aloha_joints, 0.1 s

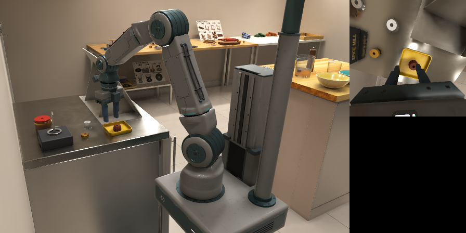R joints 61 16 -12 108 3 56 -5, 201 -433 67, -1 -2 -100, -94 -35 2, 44. Torso joints 446. Base. Camera 613 666 552, -51 -77 -38, -84 54 3
[1.067, 0.282, -0.214, 1.880, 0.054, 0.973, -0.092, 0.40, 0.446, 0.000, 0.000, 0.000]

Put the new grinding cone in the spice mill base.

[0.948, 0.366, -0.293, 1.750, 0.081, 1.030, 0.437, 0.44, 0.446, 0.000, 0.000, 0.000]
